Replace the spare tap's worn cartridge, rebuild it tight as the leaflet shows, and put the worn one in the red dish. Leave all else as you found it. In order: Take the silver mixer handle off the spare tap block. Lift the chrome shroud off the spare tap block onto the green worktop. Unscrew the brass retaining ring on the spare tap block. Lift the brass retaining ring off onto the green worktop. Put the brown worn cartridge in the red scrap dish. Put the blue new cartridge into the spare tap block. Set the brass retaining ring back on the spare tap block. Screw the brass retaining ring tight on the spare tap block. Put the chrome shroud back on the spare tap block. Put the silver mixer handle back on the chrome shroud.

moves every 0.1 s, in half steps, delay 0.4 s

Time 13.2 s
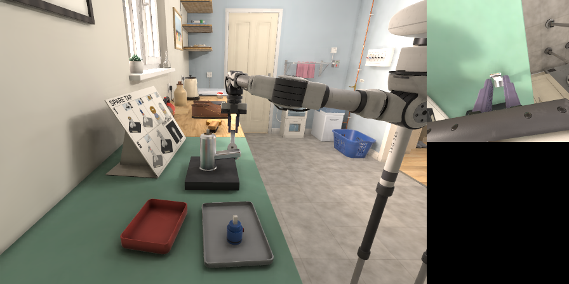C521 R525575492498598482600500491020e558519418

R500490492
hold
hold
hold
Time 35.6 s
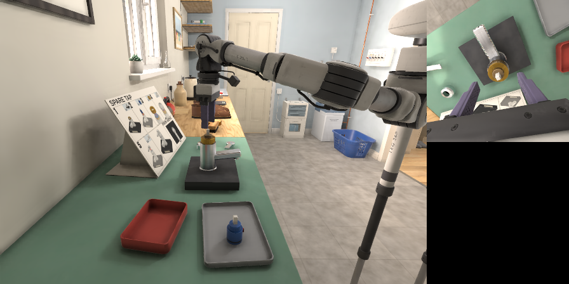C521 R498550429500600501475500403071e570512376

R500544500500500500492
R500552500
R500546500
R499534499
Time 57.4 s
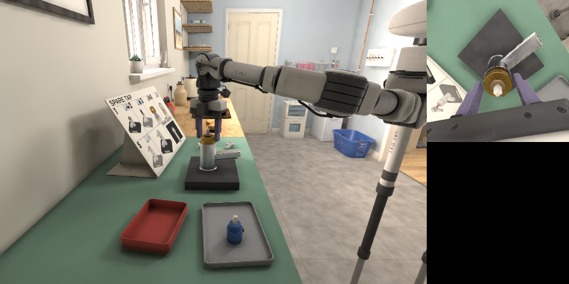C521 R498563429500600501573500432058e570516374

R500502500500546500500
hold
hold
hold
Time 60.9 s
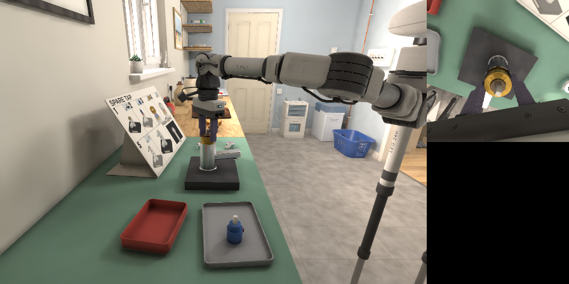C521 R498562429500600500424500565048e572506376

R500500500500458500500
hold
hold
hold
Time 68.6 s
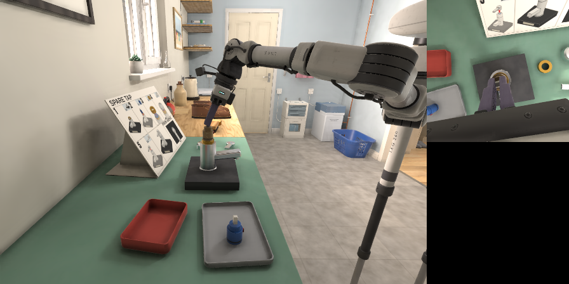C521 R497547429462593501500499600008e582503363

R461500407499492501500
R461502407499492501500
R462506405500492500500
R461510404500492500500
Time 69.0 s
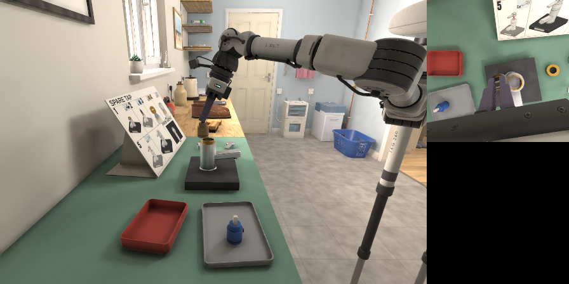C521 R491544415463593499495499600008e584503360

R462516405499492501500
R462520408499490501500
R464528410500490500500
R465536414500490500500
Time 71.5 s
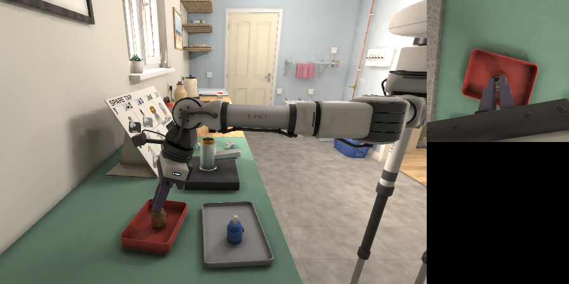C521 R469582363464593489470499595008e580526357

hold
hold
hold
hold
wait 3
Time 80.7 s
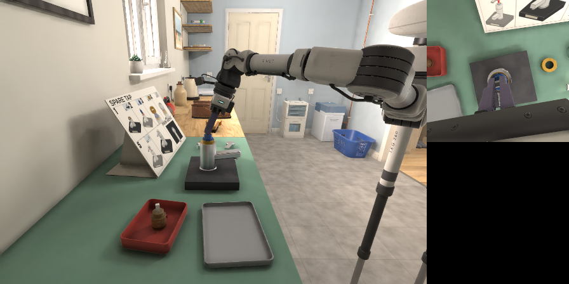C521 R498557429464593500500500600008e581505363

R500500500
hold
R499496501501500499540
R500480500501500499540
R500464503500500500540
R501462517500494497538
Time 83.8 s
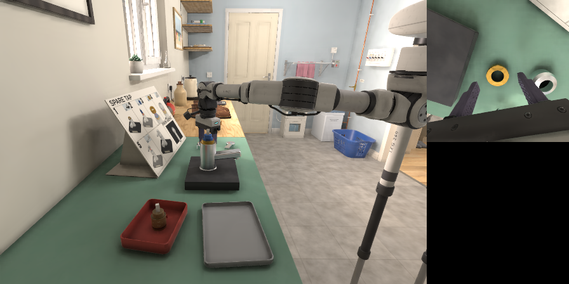C521 R497590471500600500440500580072e558523404

hold
R500500500500500500460
R500500500500500500460
R500500500500500500460
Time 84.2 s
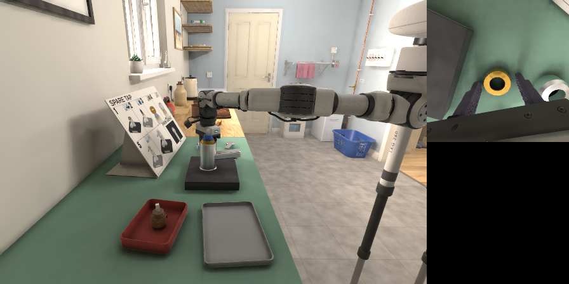C521 R497595471500600500440500580064e558526404

R500500500500500500490
R500500500500500500490
R500500500500500500490
hold
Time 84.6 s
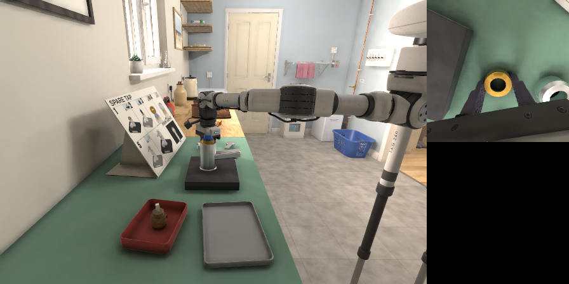C521 R497595471500600500440500580047e558526404

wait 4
R500480500
R500454500
R501426499
R501410499500498500500
R501400496500488500500
R501396490500476500500
R502398477501466499500
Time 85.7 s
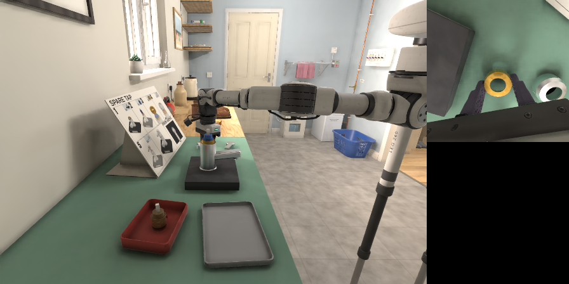C521 R497589471500600500440500580047e558521404

R501404460501460499500
R502422436500458500500
R504440419500456500500
R505464406501458499500
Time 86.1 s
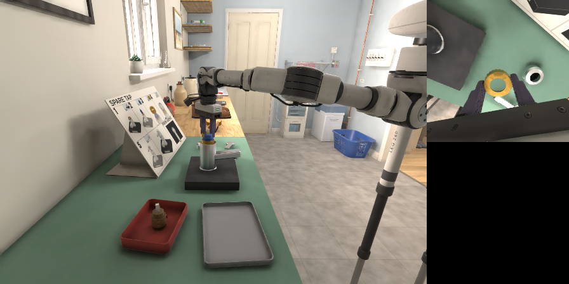C521 R497567469500600500430500572047e561510403

R503482399499462499500
R501496401499468499500
R502498409500472500500
R503500429500478500500
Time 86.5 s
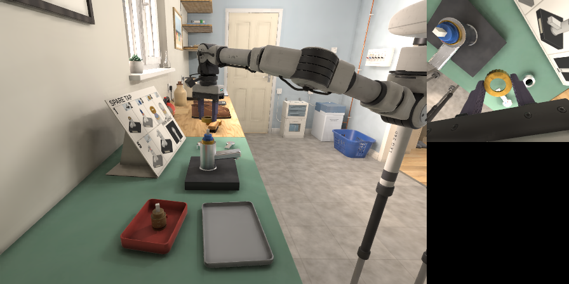C521 R498551452500600501409499543047e566502392

R502500450500486500500e514502470
R500500476e505506486
R501500493499498499500
hold
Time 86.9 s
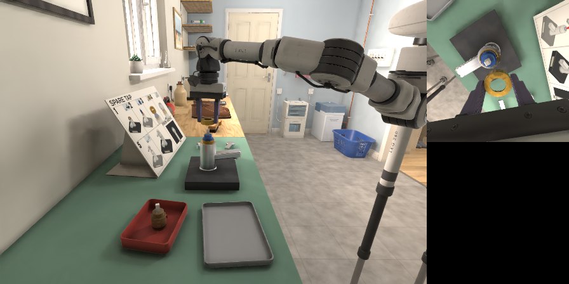C521 R498550434500600500403499524047e572500380

hold
hold
R499504499
R498508496
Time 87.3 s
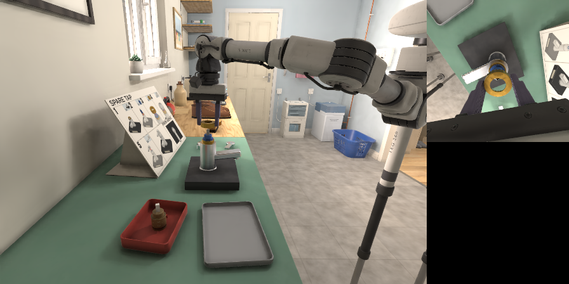C521 R498550430500600500402500519047e572501378

R498510496
R499510499
R500512500
R501512501
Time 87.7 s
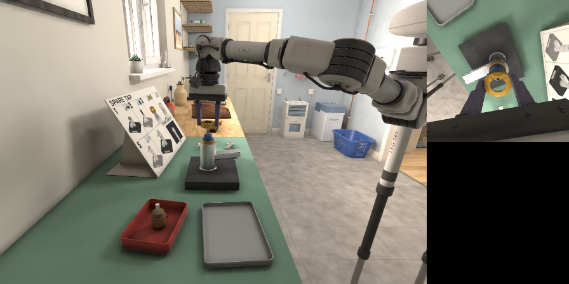C521 R498551429500600500402500519047e572501378

R500512500
R500512500
R500512500
R500510500
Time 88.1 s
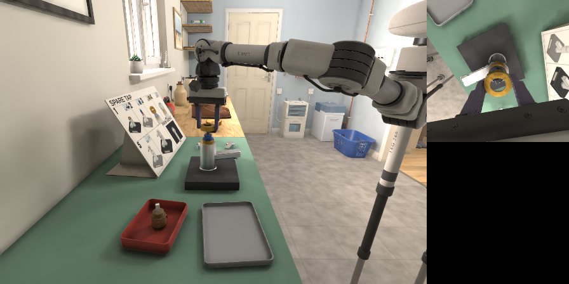C521 R498554429500600500402500519047e572502377

R500510500
R500510500
R500512500
R500512500
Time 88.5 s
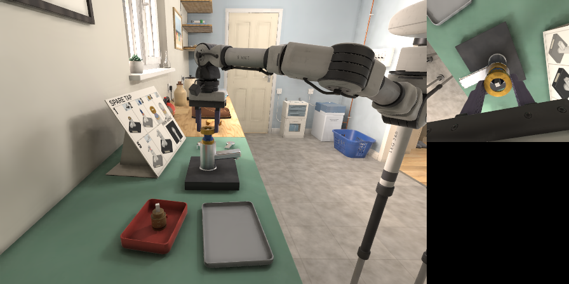C521 R498557429500600500402500519047e572504377

R500510500
R500510500
R500510500
R500512500
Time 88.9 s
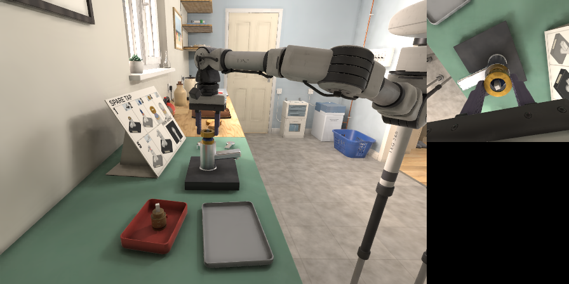C521 R498559429500600500402500519047e572505376

R500512500
R500510500
R499506501501500501500
hold
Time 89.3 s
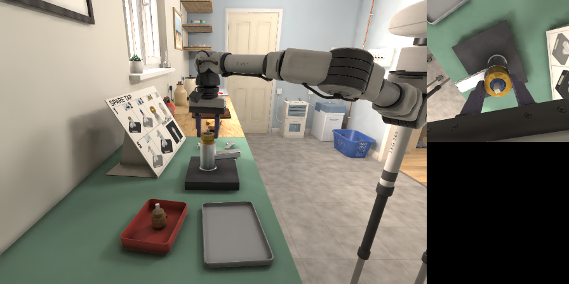C521 R498561429500600500402500519047e572506376

hold
R500504500501546501500
R500504500501592501500
R500504500501610501500
R500504500500612500500
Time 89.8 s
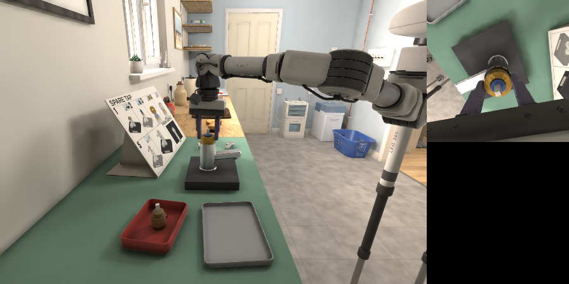C521 R498562429501600500402501519047e571506376

R501504499500614500500
R501504499500614500500
R500504497500612500500
R500504497500612500500
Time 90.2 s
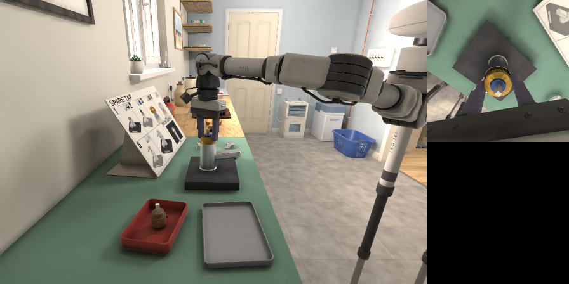C521 R498562429500600500441500581047e571509375

R500504497499612501500
R500504497499612501500
R500504494499612501500
R500504494497614500500
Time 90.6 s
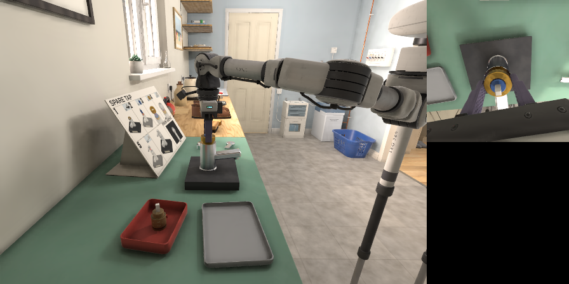C521 R498562429500600500520500598047e570512375

R498504496497614500500
R498504496497612500500
R497506494497612503500
R497506494497612503500
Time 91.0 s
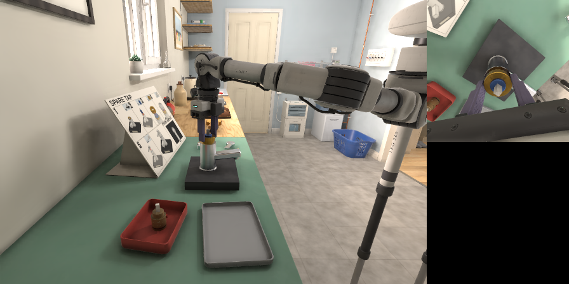C521 R498562430500600501580499559047e570514374

R497506494497612503500
R496506496497612503500
R496506496499612501500
R496506496499612501500
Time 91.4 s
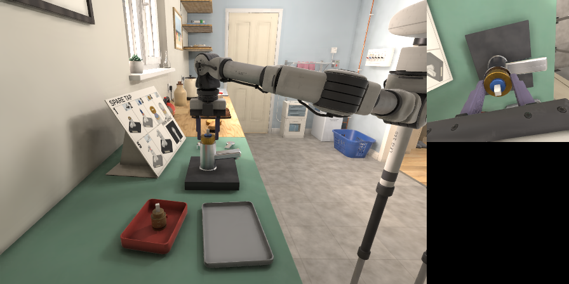C521 R498562430501600501598499480047e569516374

R494506497499612501500
R494506497499606501500
R494504497499566501500
R494504497500524503500
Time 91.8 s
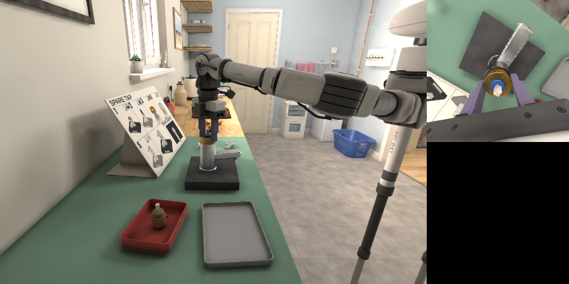C521 R498562430501600500551500414047e569518374

hold
hold
R499502499500500500500
hold
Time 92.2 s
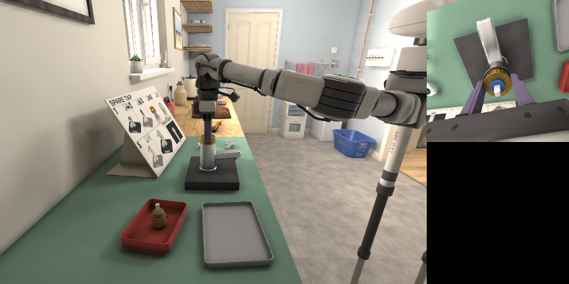C521 R498562429501600500494501400047e569518374

hold
hold
R500500500
hold
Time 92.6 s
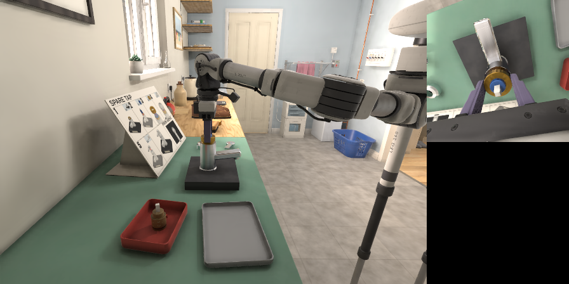C521 R498562429501600501493501400047e569518374

hold
hold
R500500500500500500511
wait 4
R499502499499472501500
R496504499499428501500
R496502499501398501500
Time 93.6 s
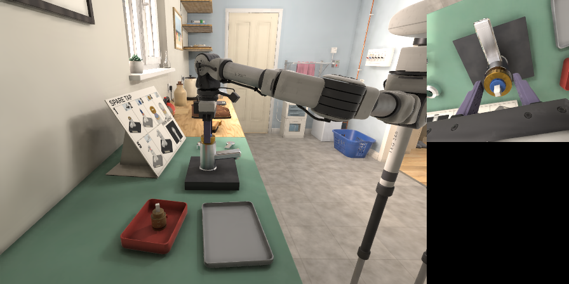C521 R498562429501600501493501400058e569518374

R497502500503390500500
R500500500501390499500
R500500500500390500500
R500498500500390500500
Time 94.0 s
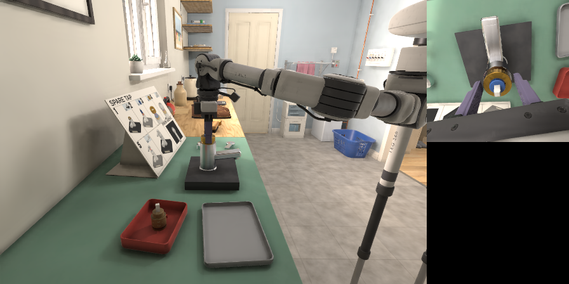C521 R498563429500600500528500404058e569517374

R501498499501390501500
R500500500501390501500
R500500500503390500500
R500498500501390499500
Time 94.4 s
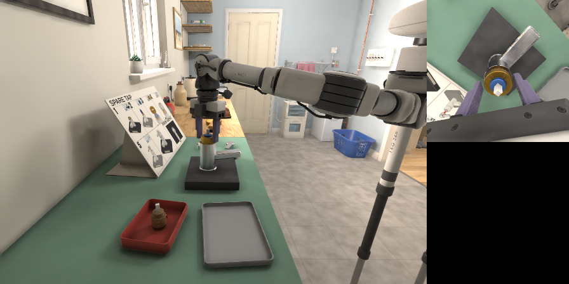C521 R498563429500600500589500455058e570515375

R500500500500390500500
R501500501500390500500
R501500501503390500500
R499498499501390501500
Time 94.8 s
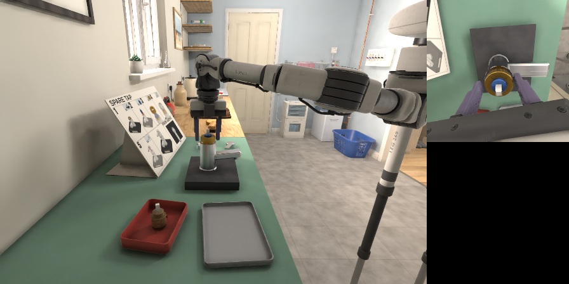C521 R498563429500600501594500535058e570513375

R499498499500390500500
R501498501501390499500
R501500501501390501500
R500500500501390501500
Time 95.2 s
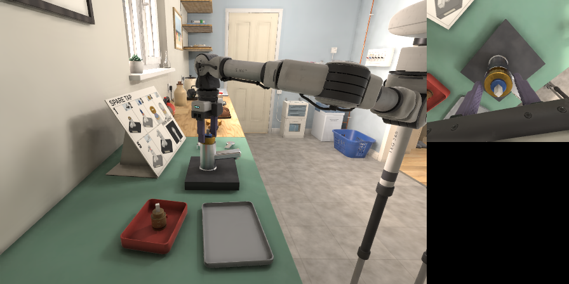C521 R498563429500600501537500593058e571510375

R500500500501390499500
R500500500501390499500
R500498500500390500500
R500498500500390500500
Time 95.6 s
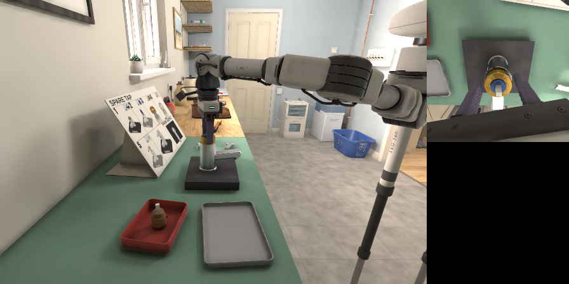C521 R498562429500600500457500590058e572507375

R500498500501390501500
R500500500500418500500e501494501
R500500500500464500500
hold
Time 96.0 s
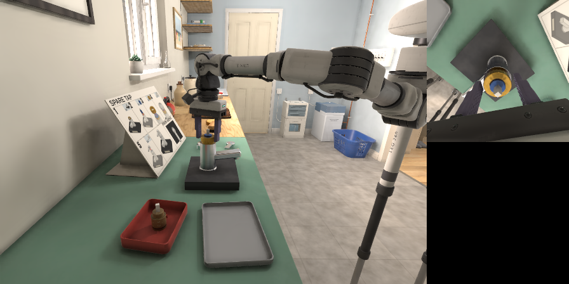C521 R498562429500600500402500520058e572503377

R500500500501500499500
hold
R500500500500500500460
R500500500500500500460
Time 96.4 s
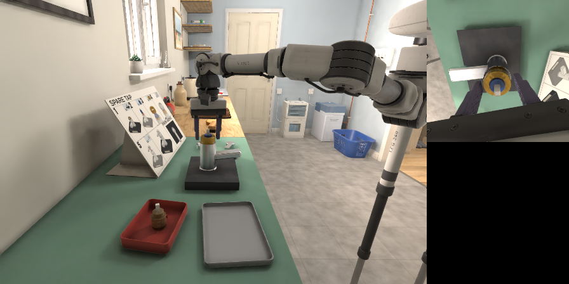C521 R498562429500600500401500483058e572502377

R501500499500500500460
hold
R500500500500500500460
R497500500499500501490
R497500500499500501490
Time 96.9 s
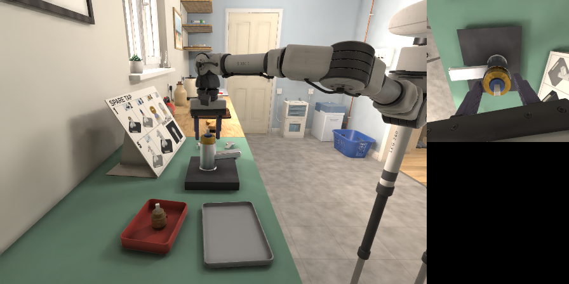C521 R498562429500600500402500483058e572503377

R497500500500532500490
R499500499500580500500
R499500499499610501500
R499500499499618501500
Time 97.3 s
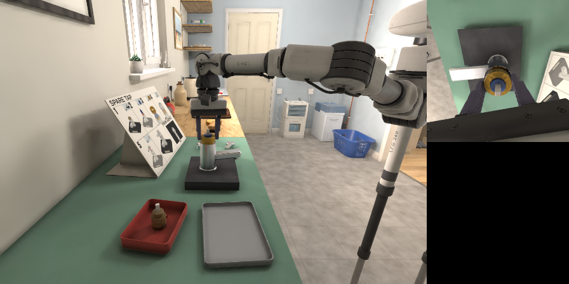C521 R498562429500600500401500483048e572503377

R499500499500620500500
R499500499500620500500
R499500499499620501500
R499500499499620501500
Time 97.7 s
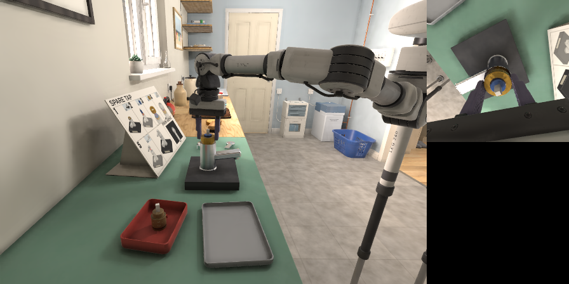C521 R498562429500600500409500542048e572506376

R499500499499620501500
R500500500499620501500
R501500499497620500500
R501502499497620500500
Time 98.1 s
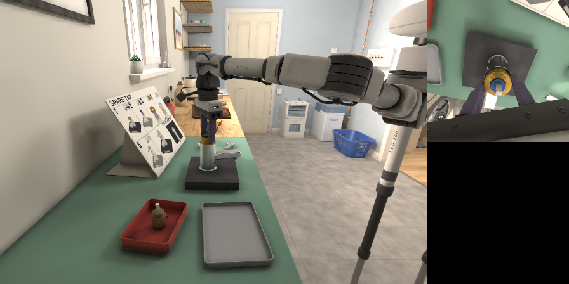C521 R498562429500600500476500597048e571509375

R501502499497620500500
R501502499499620501500
R501502499497620503500
R501502499497620503500
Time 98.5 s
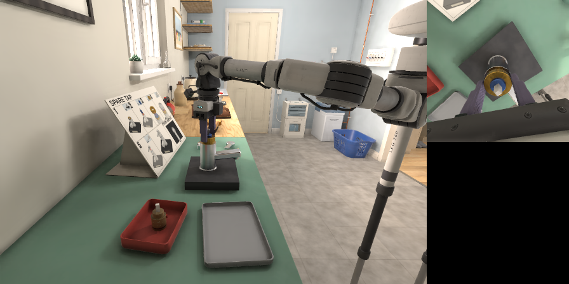C521 R498562429500600501561499579048e570512374

R501502499499620501500
R501502499499620501500
R501502499499620501500
R501502499499620501500
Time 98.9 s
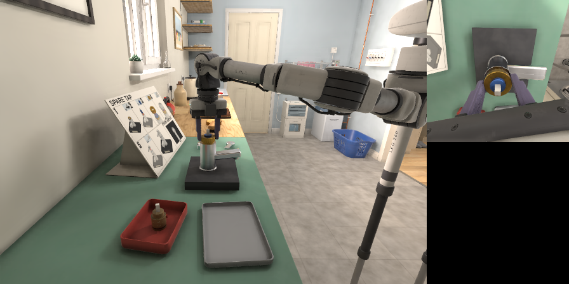C521 R498562429500600501600500490048e570515374

R501502499499620501500
R501502499499618501500
R501502499499588499500
R501500499499540499500
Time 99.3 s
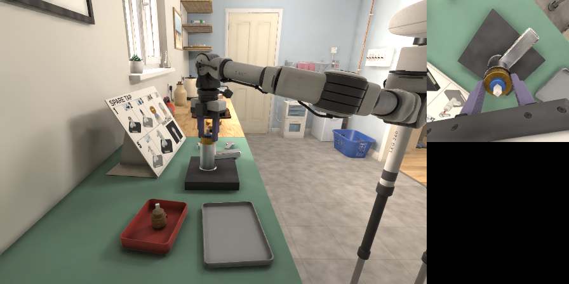C521 R498562429500600500564500423048e570517374

hold
hold
R501500499500500500510
hold
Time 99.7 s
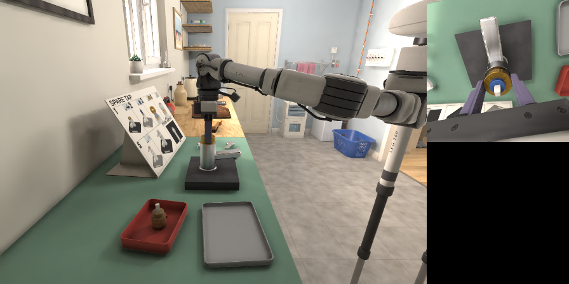C521 R498562429500600501497501400048e569518374

hold
hold
R500500500500490500500
R499502501500446500500
R500500500500402500500
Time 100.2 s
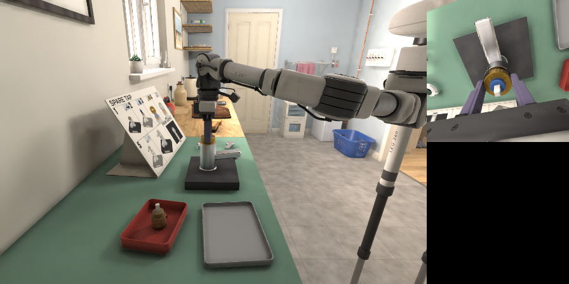C521 R498562429500600501495501400058e570518374

R500500500500384500500e497500503
R500500500500380500500
R499500501503380500500
R500500500503380500500
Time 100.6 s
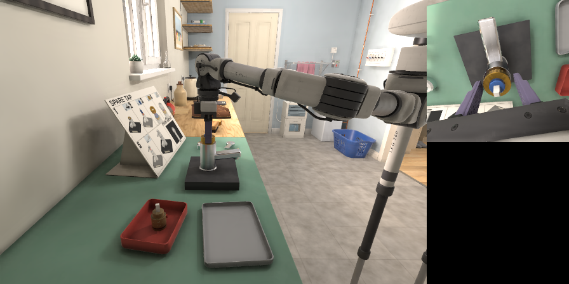C521 R498563429500600500533500406058e570517374

R500500500500380500500
R500500500500382500500
R500500500501382501500
R499500499503380500500
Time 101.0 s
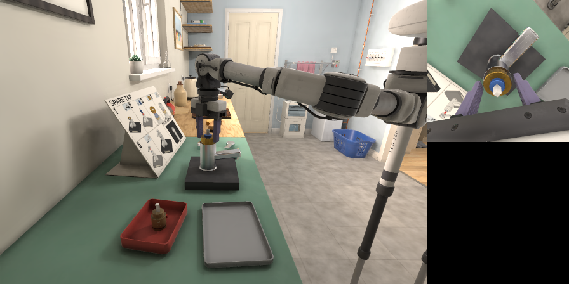C521 R498563429500600500594500467058e570516374

R500498500503380500500
R500500500500380500500
R500500500500380500500
R499500501503380500500
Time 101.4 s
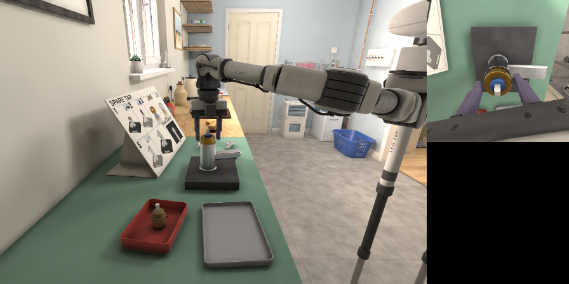C521 R498563429500600500590500543058e570514374

R500500500503382500500
R500500500500382500500
R500498500500380500500
R499500501500380500500
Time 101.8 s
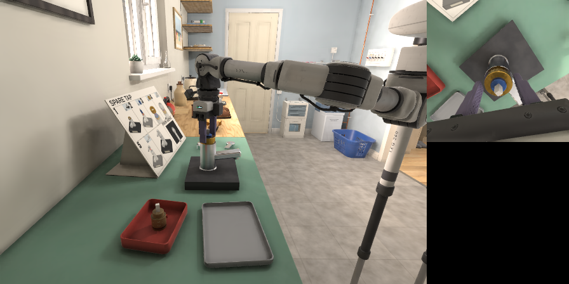C521 R498563429500600500523500597058e571511374

R499500499503380500500
R500500500503380500500
R500498500500380500500
R500500500500392500500
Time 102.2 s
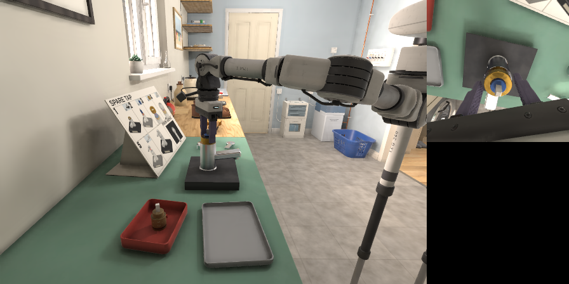C521 R498562429500600500438500579058e571507375

R500500500500436500500
R499500499500478500500
R500500500
hold
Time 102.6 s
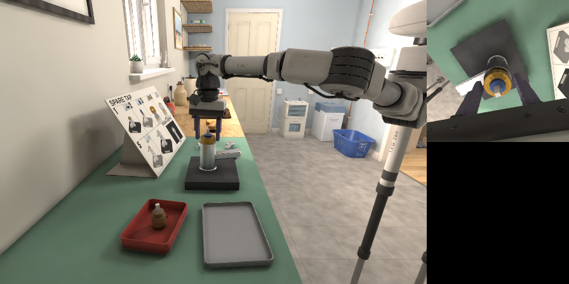C521 R498562429500600500400500502058e572503376

R500500500500502500460
R500500500500500500460
R500500500501500499460
hold
